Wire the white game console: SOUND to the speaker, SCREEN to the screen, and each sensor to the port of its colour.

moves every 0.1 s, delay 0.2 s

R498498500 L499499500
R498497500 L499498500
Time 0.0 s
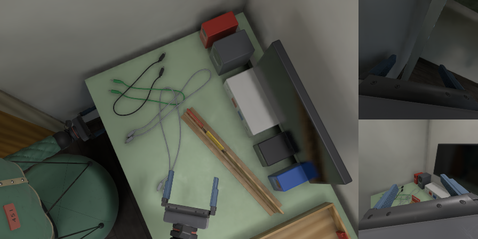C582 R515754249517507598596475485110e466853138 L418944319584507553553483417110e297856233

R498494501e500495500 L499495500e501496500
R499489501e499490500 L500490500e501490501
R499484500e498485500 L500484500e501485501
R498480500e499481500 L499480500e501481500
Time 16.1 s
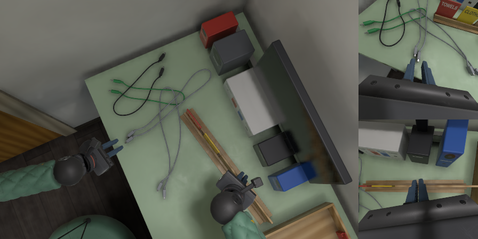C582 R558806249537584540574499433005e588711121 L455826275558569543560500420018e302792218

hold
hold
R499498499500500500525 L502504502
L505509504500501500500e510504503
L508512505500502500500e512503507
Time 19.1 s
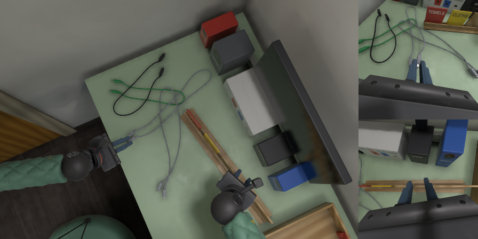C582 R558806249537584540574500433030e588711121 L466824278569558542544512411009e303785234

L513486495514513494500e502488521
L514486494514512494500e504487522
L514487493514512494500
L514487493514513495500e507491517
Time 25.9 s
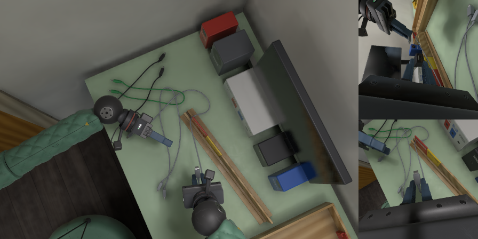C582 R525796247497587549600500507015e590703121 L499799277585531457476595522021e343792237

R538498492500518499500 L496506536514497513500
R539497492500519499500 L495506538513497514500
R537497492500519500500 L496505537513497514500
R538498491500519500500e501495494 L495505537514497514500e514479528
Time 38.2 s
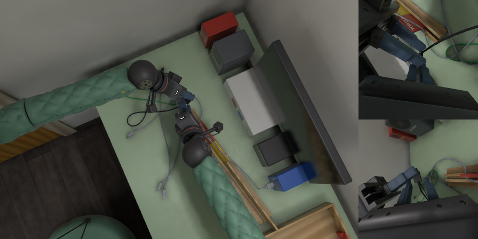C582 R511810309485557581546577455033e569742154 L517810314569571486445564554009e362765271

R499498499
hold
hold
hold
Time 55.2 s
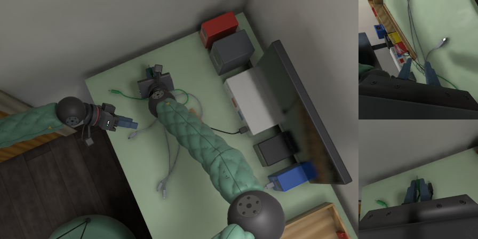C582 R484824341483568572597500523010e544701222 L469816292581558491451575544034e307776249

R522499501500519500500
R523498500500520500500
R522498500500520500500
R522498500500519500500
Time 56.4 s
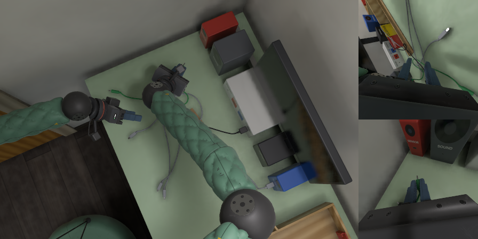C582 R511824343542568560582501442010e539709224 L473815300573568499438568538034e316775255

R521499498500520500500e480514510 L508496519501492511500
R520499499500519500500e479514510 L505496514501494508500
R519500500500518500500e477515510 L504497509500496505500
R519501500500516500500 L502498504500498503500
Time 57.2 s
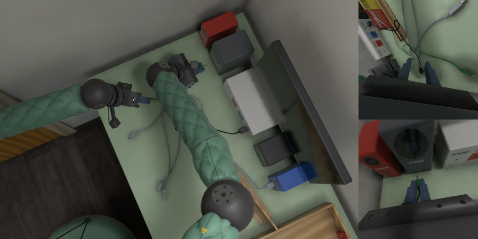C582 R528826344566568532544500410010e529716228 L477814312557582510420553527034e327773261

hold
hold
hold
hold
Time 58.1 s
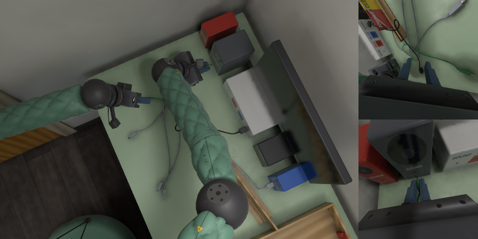C582 R532827346567569529541500409010e528717228 L477814312557582510420553528034e327773261

R504499501
R505498501
R505498500
R505498500
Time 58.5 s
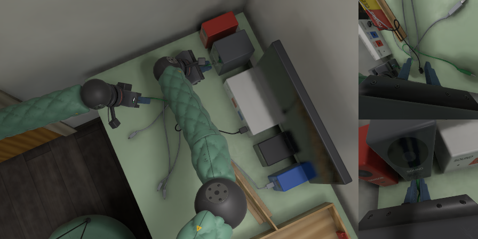C582 R534827347567569529541499409010e527717229 L477814312557582510420553528034e327773261

R505499501
R506499501
R506499500
R507499500
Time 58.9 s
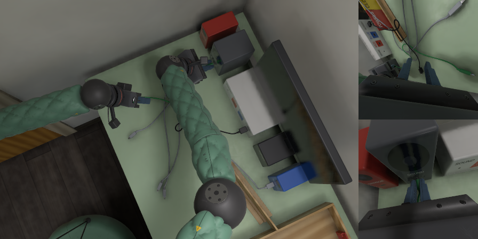C582 R536827347567569529541499409010e527718229 L477814312557582510420553528034e327773261

R508499500
R508499500
R509499499
R510499499
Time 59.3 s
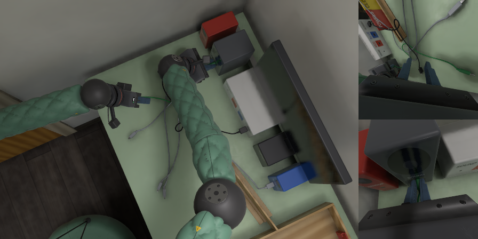C582 R537827348566569529541499409010e527718229 L477814312557582510420553527034e327773261

R511499500
R512499500
R513499500
hold
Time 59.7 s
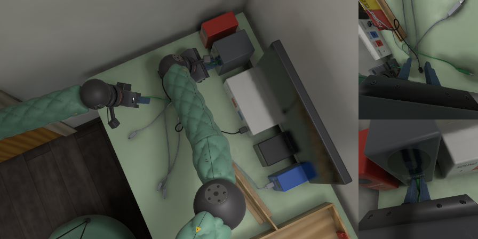C582 R537827348566570529541500409010e527718228 L477814312557582510420553527034e328773261

hold
R508499500
R504499499
R501499498
R499499497 L500498499
hold
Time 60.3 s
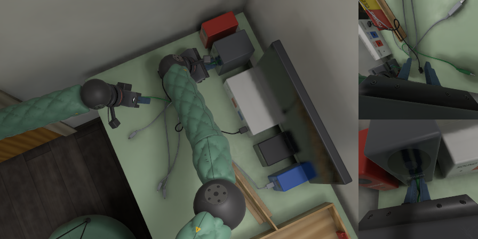C582 R537827348566569529541500409010e527718228 L477814312557582510420553528034e328773262

hold
hold
hold
R500498498500500500500
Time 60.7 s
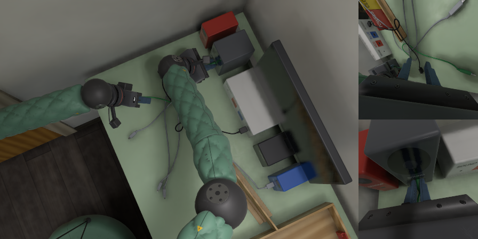C582 R537827348567568530541500409010e527718228 L478814312557582510420553528034e328773262

hold
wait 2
R499498498500500500523
hold
hold
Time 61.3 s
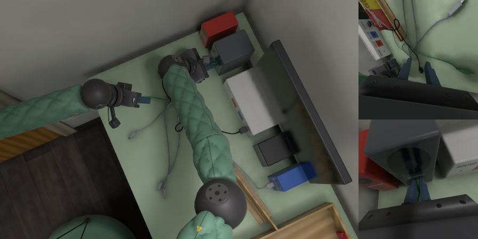C582 R537827348567568530541500409016e527718228 L477814312557582510420553528034e327773261

hold
R501498498
hold
R500498498
R495493496 L502498502500498501500
R488487494 L504498507500495504500
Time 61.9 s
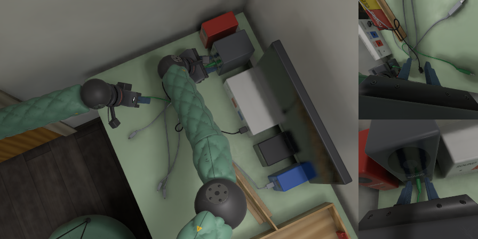C582 R537827348567568530541499409033e527718228 L477814312557582510420553528034e327773261

R484476494501497501500 L506497511499491506500
R484467495502493502500 L507496514499489508500
R490455499504489502500e523473493 L508496517499487510500
R493450503504486503500e525469491 L509496518499485512500
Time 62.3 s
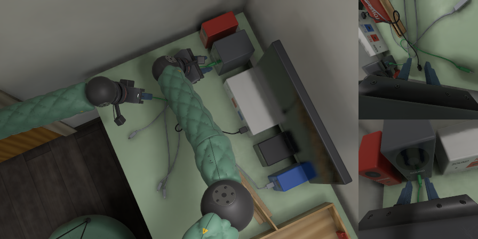C582 R531818346564569534545501411033e534711226 L479813317549586515413547518034e334772264

R498445508505484503500e526468488 L510495519499484513500
R502446512505484504500e523472488 L509495520499484512500
R508449520505484504500e517476490 L508495521499484512500
R512455528504484504500e509483495 L508497520499484512500
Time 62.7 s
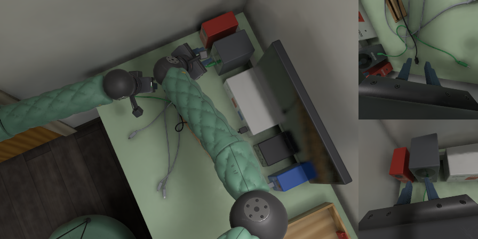C582 R529797350552568551563509423033e547696220 L483812325530593522405531496034e348769268

R517468536505484503500e498493503 L508499519499484512500e546478515
R521480543505484503500 L508501519499484512500e546472518
R522495545505484503500 L506502519499484512500e545467520
R520506543505485503500 L505506517498485511500e546471514
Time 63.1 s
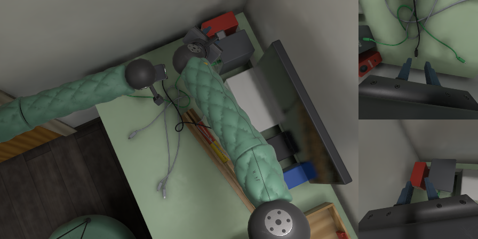C582 R535784362537567564577516438033e551690218 L486812333510597524404516476034e360764272

R517514536504486503500 L504512516499488509500e543477508
R512518524503488503500 L502521512499492506500e536482504
R505516513503492502500 L500521507e525488502
R501512506503495501500 L498516504
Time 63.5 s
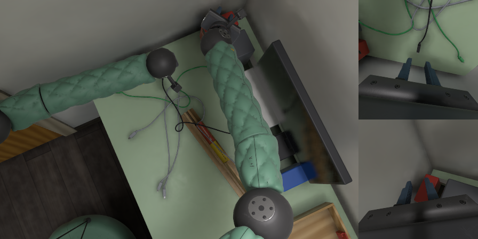C582 R544790380518565574588524458033e543695225 L489819341490597521410500457034e378752278

R499507500 L497509500
R497503496500499500500 L498503499
hold
hold
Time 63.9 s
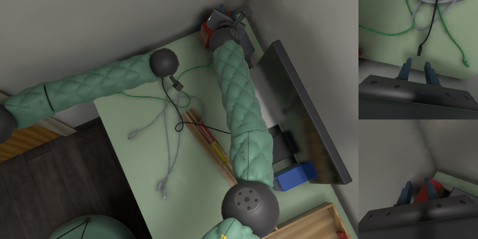C582 R545793384513563577589526463033e539699227 L489824342490597521410500456034e379751279

L499507501500499500500
L498516502
L498521502500499500500
L497521503501499500500
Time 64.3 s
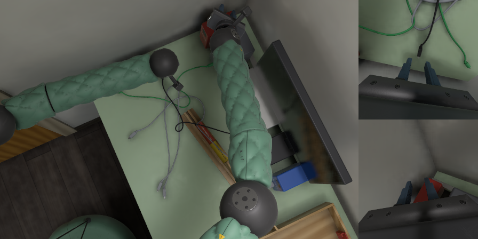C582 R545793384513563576589526463033e538699227 L489827343489597521411500455034e379751278

L497518502
L497511501
L499505500500500500500
hold
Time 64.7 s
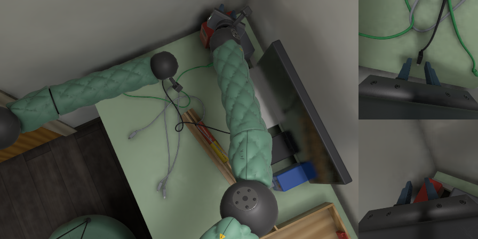C582 R545793384513563576589526463033e538698227 L488836344489597522411500454034e382753276

hold
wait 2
L498498500
L498497500
L498497500
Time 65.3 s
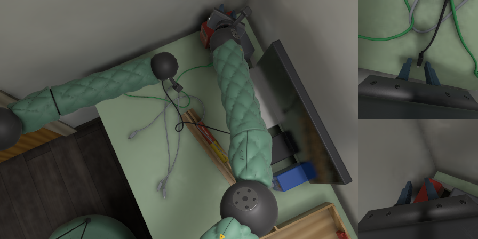C582 R545793384513563576589526463033e538699227 L488837344489597522411500454034e383753276

hold
hold
hold
L499498499500500500466
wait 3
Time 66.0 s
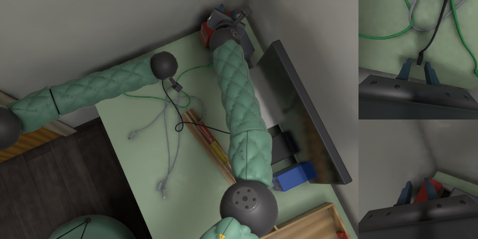C582 R545793384513563576589526463033e538699227 L488836344489597522411500454034e383753276

hold
hold
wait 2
L499488498500500499500
R496499493 L501479497500501498500
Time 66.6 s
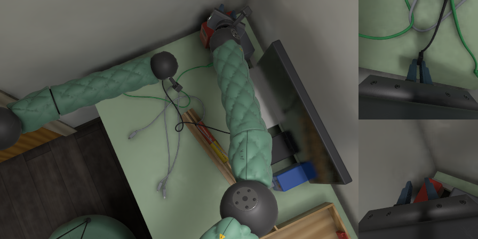C582 R545793384513563576589526463033e538699227 L488836344489597522411500454009e383753276

L505476494500504494500e497500501
R496499492 L508479490500507490500
R494500486499500500500 L511482486500510486500
R492500477499500501500 L514483483500511484500
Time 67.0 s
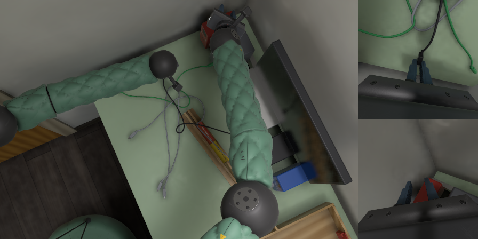C582 R545794383513563576589526463033e539699227 L490829342495597522409505458009e376754277

R490502467498499503500 L515487480500511484500
R489503460497499504500 L516488480500511484500
R487502453496499504500 L518489479500511483500
R485503448496499504500 L517491479500511483500e491514489
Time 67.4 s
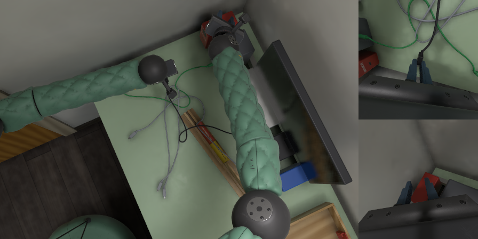C582 R543794374511565575589527463033e550697218 L496823335520596521407526473009e365758277

R484504445496498505500 L517491478500511483500
R483505445496498506500 L516491478500511483500
R484505444495498506500 L516491478501511483500
R483505445495498505500 L516491478501511483500
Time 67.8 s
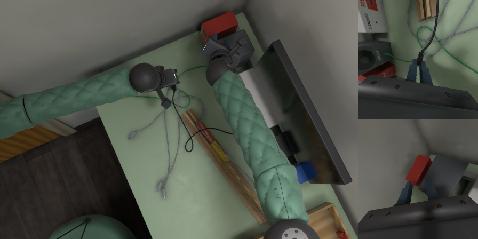C582 R539795356507568573588530463033e561696206 L503820328542589517412545485009e360762274

R484504447495498505500 L516490477500511483500
R483505446495498505500 L515490477500511483500
R484504445495498505500 L515490477500512483500
R484504446495498505500 L515490477500511484500e506510489
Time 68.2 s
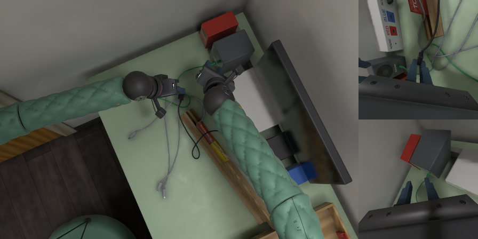C582 R532796331499573568586535463033e574694187 L511816317567574508426568501009e354768269

R484504445495498506500 L515490477500511484500
R483504445495498506500 L514490477500511484500
R483508448496498505500e509498479 L512490481501510486500
R482513453496498504500 L510492483500508488500
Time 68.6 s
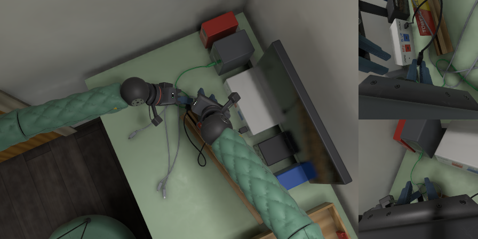C582 R526798308492577563584539463033e582693173 L518813308583556496444582512009e354772264

R484521470497499503500 L507494487500506491500
R487524490498499502500 L505494490500504494500
R491522503 L502496494500502496500
R494514508
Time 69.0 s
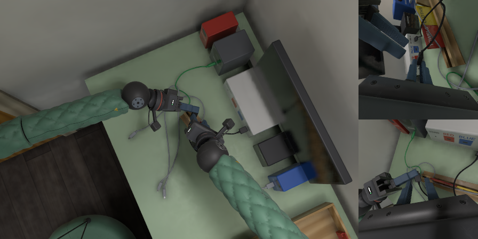C582 R520805292487579559583542462033e583696168 L522810302589543487460590517009e356775260

R496507505 L498498499
hold
hold
hold
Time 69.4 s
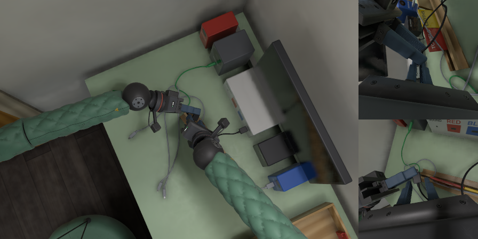C582 R519811295486580559583542463033e581699170 L523810301590540486462591517009e356776259

hold
hold
R498499500
R497499500
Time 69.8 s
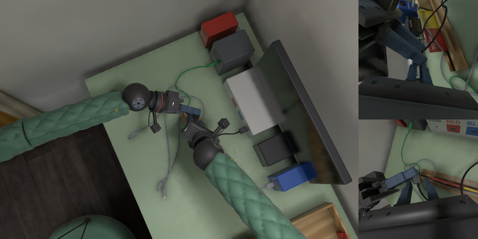C582 R519811295486580559583542463033e581699170 L523809301590541486462591518009e356776259

hold
L499498499
hold
hold
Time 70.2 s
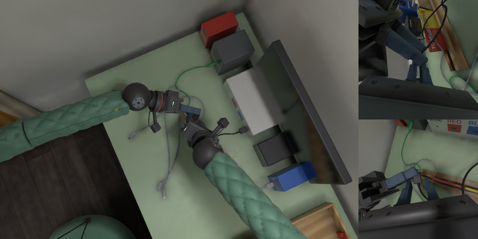C582 R518811295486580559583542463033e581699171 L523809301590541486462591517009e356776259

R500498499
R501497500500499500500
hold
hold
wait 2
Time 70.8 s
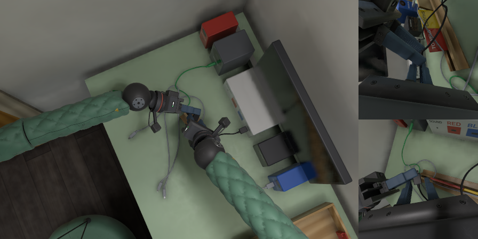C582 R519810295485580559583542463033e581698171 L523809301590541486462591517009e356776259

R498498498
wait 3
R498499499500500500467
hold
hold
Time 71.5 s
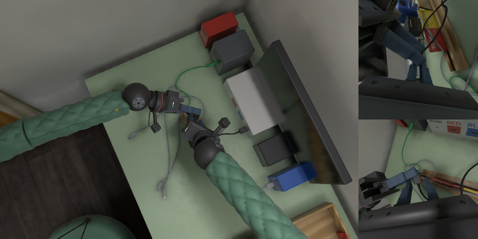C582 R519810295485580559583542463033e582698171 L523809301590541486462591517009e356776259

hold
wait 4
L498498500500500500525
hold
hold
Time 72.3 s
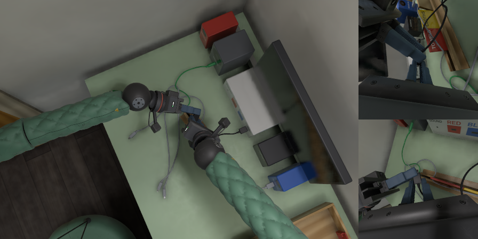C582 R519810295485580559583542463018e582698171 L523809301590541486462591517009e356776259

L499498499
hold
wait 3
L494496499
L485493500
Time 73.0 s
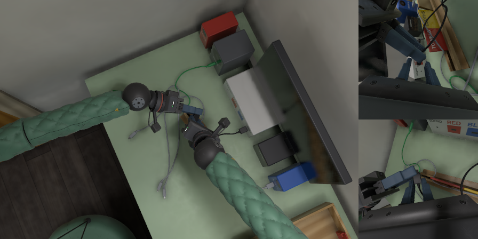C582 R519810295485580559583542463018e582698170 L523809301590541486462591517034e356776259

R499499495499501499500 L476492495499500499500
R500499487499502498500 L469493484496501496500
R507500481498505497500 L468498470494501494500
R517502479496508496500 L471504459493501492500
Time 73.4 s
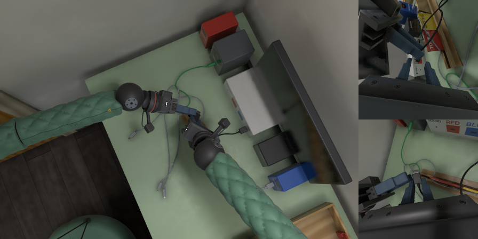C582 R519810293487580558583541462018e582698169 L515807298591538485464592515034e347777258

R526502478495511496500 L477507456493501492500
R533502476494514494500 L481508461493501493500
R536501475493515493500 L487506469495502494500
R537501473493515493500 L490505477496501495500
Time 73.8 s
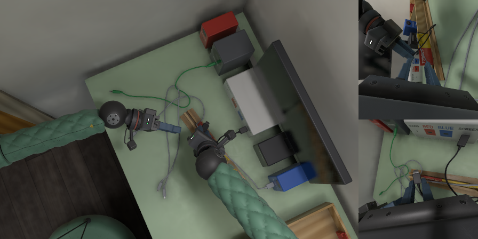C582 R530811284501584554578533447018e585698161 L505810281594527480474596507034e335786246

R536500473493515493500 L493503486
R536501472493515493500e503494494
R536503473493515493500e502496496
R535506473493515493500e501501496
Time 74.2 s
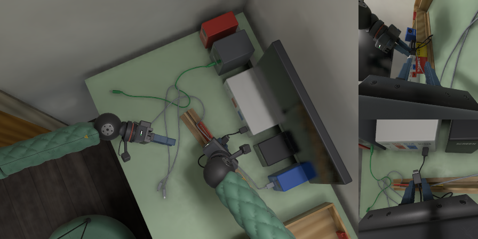C582 R546812272520588543567520428018e587696155 L502812275595522479478597503034e332789240

R533512475493515493500e498506503
R528520479493515494500
R521524485494513494500
R517524491495510495500
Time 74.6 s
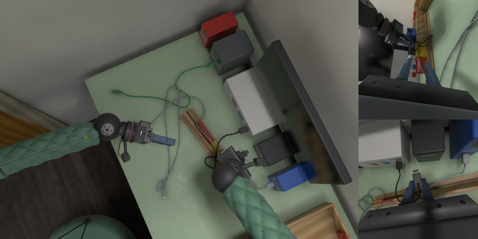C582 R560818263536589528551507414018e587697154 L502812275595522479478597503034e332789240

R513521497497507496500
R509515501
R505509501
R502502500500500500500
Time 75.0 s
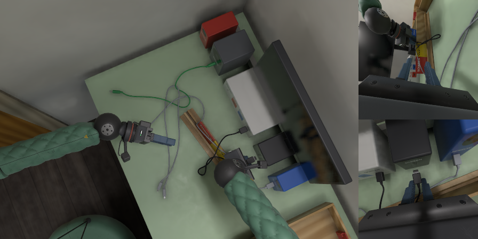C582 R566827261543588519542500409018e585702157 L502812275595522479478597503034e332789240

hold
hold
hold
R499499500
